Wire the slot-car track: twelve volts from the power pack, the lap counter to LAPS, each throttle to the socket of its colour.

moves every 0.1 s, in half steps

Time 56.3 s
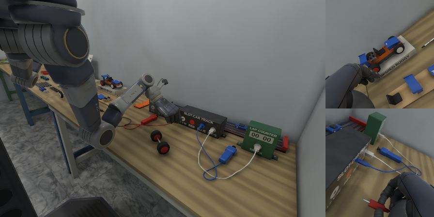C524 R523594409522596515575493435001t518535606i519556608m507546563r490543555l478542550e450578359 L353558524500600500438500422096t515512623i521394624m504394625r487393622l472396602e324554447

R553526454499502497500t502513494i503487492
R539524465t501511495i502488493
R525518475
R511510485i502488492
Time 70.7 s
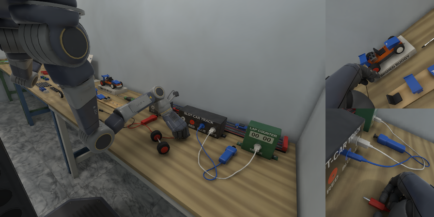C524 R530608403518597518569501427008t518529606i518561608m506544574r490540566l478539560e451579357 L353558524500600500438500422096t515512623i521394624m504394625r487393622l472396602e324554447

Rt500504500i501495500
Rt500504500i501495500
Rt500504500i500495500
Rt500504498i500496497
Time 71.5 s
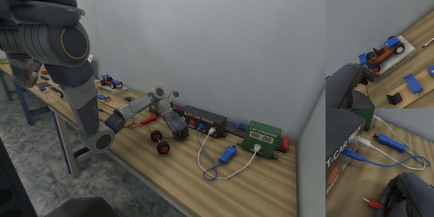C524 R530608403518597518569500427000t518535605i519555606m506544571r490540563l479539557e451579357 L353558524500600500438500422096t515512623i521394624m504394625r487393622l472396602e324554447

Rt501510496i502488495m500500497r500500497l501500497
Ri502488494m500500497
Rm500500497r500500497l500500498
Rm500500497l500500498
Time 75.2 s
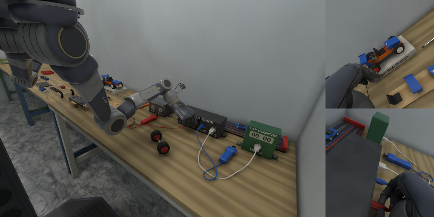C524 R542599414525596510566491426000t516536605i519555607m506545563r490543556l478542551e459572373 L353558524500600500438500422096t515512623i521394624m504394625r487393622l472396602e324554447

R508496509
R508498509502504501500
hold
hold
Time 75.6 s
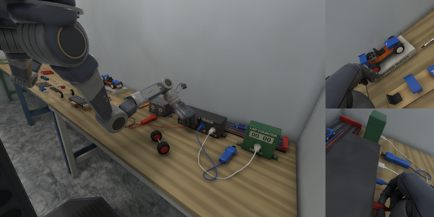C524 R542599415525596510563491423000t515536605i519555607m506545563r490543556l478542551e459571375 L353557524500600500438500422096t515512623i521394624m504394625r487393622l472396602e324554447

R509496511501504498500
R512496515501508498500
R515496518500508500500
R515496520502508501500t507523484
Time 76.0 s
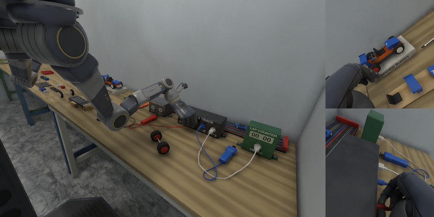C524 R543599416526596508559491420000t514536605i519555607m506545563r490543556l478542551e461569377 L353557524500600500438500422096t515512623i521394624m504394625r487393622l472396602e324554447

hold
R510496514501502498500
R508496513501500498500
R508496513
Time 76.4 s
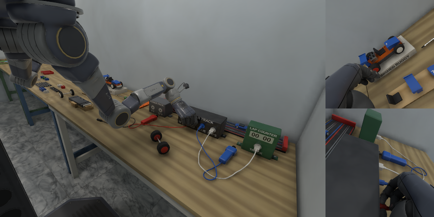C524 R543599416526596507556491418000t512537605i519555607m506545563r490543556l478542551e462568379 L353557524500600500438500422096t515512623i521394624m504394625r487393622l472396602e324554447

R509496511502496501500
R506496506500486500500
R502498501501476498500
R499498496501472498500
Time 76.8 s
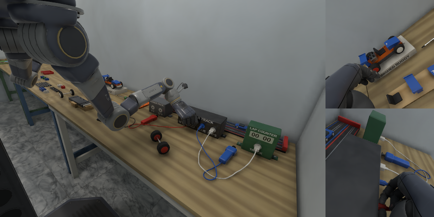C524 R543599416526596509563491423000t513537605i519555607m506545563r490543556l478542551e460570376 L353558524500600500438500422096t515512623i521394624m504394625r487393622l472396602e324554447

R498500493500474500500
hold
hold
Rt504521486i505478484m500501499
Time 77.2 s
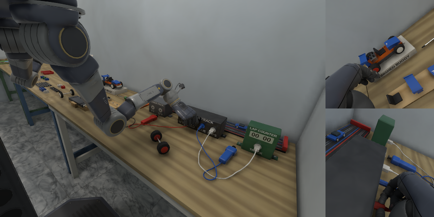C524 R543599415525596512571490430000t516536605i519555607m506545563r490543556l478542551e458573372 L353558524500600500438500421096t515512623i521394624m504394625r487393622l472396602e324554447

Rt505523484i506477482
hold
Ri506476481
R499500496
R500502494502498501500
Rt504522485i505478483
hold
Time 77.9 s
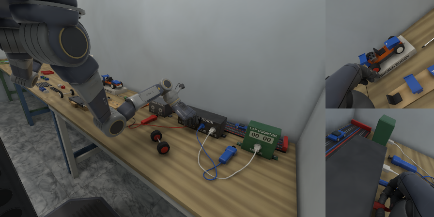C524 R543599415525596513572491431000t516536605i519555607m506546562r490543556l478542551e458573371 L353558524500600500438500422096t515512623i521394624m504394625r487393622l472396602e324554447

Rt504523483i506476481
hold
R499500496t502513493i503486492
Rt501500500i500499500
R499500496t500498500i500501500
Rt500497500i500502499
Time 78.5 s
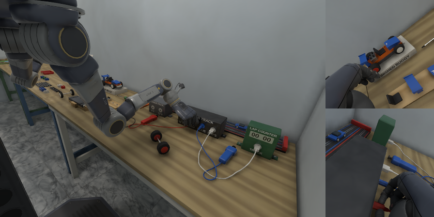C524 R543599415525596513572491431003t516534606i518557608m506546562r490543556l478542551e458573371 L353558524500600500438500422096t515512623i521394624m504394625r487393622l472396602e324554447

Rt500496500i500502499
Rt500494501i499507499m500499503r500499502l500499501
R501498498500500500500t501494501m500498507r500500504l501497503
Rt501498500m500498507r500499504l501498505
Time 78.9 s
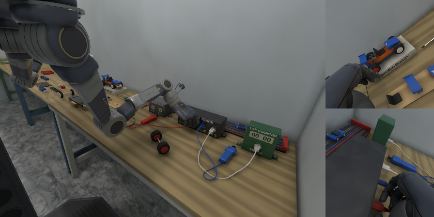C524 R543600415524596513572491431010t516528606i518563607m506544565r490542558l478540552e458573371 L353558524500600500438500422096t515512623i521394624m504394625r487393622l472396602e324554447

Rt501501500m500499507r500498506
Ri500500501m500500505r500498505l500500502
Rm500500504r500499504l500501503
R500498500i500499500
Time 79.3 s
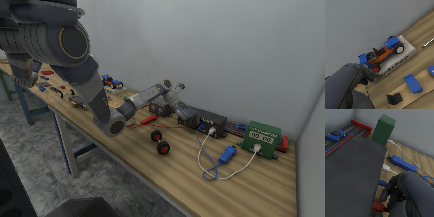C524 R543599415524596513572491431010t517529606i518565608m506543573r490540564l478540557e458573371 L353558524500600500438500422096t515512623i521394624m504394625r487393622l472396602e324554447

Rr500500502l500500503
hold
hold
R497482495t500497500i499503500
R492464491
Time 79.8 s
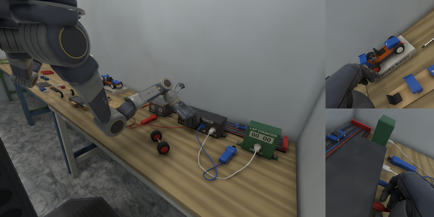C524 R542598415524596513572491431010t517529606i518565608m506543574r490540566l478539559e458573372 L353558524500600500438500422096t515512623i521394624m504394625r487393622l472396602e324554447

R477454494500490500500m500500501
R458454501499478502500i500501500
R437470513501470503500
R420490524502464501500
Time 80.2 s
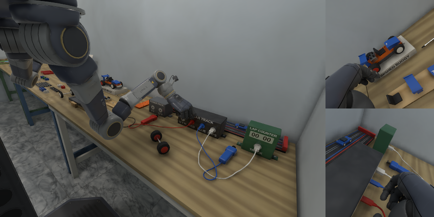C524 R533589416522596516581492441014t517527606i517567608m506543574r490540566l478539559e455575368 L353558524500600500438500422096t515512623i521394624m504394625r487393622l472396602e324554447

R415500527502462501500
R413502528501462503500
R412502530501462503500
R414502530499462502500
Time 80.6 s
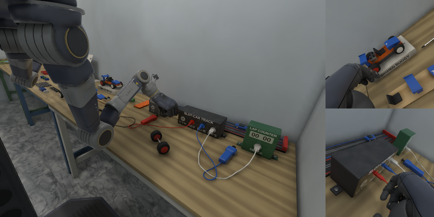C524 R514589423516596522594493467014t517527606i517567608m506543574r490540566l478539559e449578358 L353558524500600500438500422096t515512623i521394624m504394625r487393622l472396602e324554447

R415502528499464502500
R415502528501464504500
R414502530501462504500
R414500530501462503500
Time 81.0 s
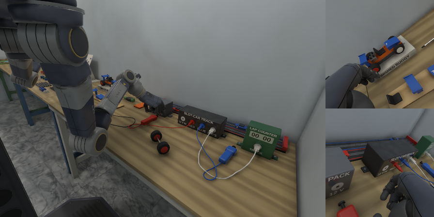C524 R497590429508596525599494490014t517527606i517567608m506543574r490540566l478539559e447580351 L353558524500600500438500422096t515512623i521394624m504394625r487393622l472396602e324554447

R414500530501462503500
R414502530499462502500
R414502530499462502500
R414500530499462502500
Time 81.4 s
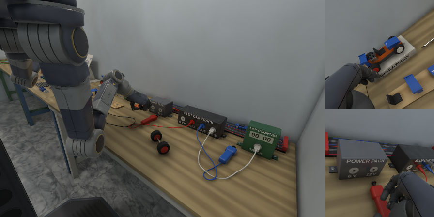C524 R475590437499597526597495523014t517527606i517567608m506543574r490540566l478539559e446580348 L353558524500600500438500422096t515512623i521394624m504394625r487393622l472396602e324554447

R414500530501462504500
R414500530501462504500
R412502530499462502500
R414502530499462502500
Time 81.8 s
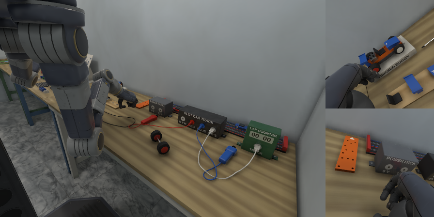C524 R456591444490597523587497549014t517527606i517567608m506543574r490540566l478539559e446580350 L353558524500600500438500422096t515512623i521394624m504394625r487393622l472396602e324554447

R413500532499462502500
R414500530499464502500
R414500530499464502500
R414500530499462502500
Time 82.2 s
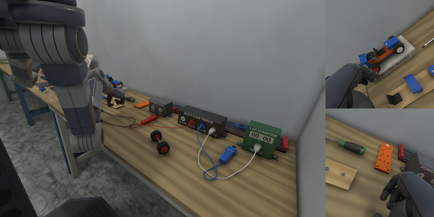C524 R437591452483597519570499572014t517527606i517567608m506543574r490540566l478539559e445579355 L353558524500600500438500422096t515512623i521394624m504394625r487393622l472396602e324554447

R421500528499466502500
R433500524499470502500
R450500517499478502500
R465498509499486502500
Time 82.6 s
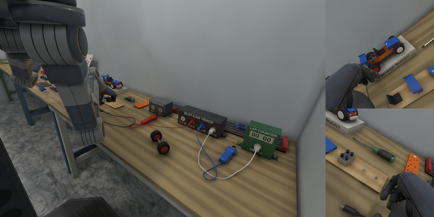C524 R422592457479597513552500585014t517527606i517567608m506543574r490540566l478539559e444578361 L353558524500600500438500422096t515512623i521394624m504394625r487393622l472396602e324554447

R484498503501492503500
R496498499
hold
hold
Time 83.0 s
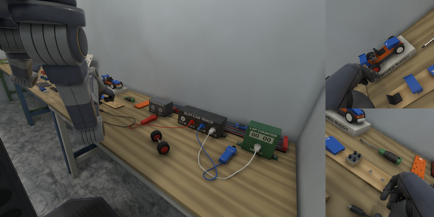C524 R419591458477596513549500587014t517527606i517567608m506543574r490540566l478539559e443577362 L353557524500600500438500422096t515512623i521394624m504394625r487393622l472396602e324554447

hold
hold
R495510503
R487524506501502498500
R478538509
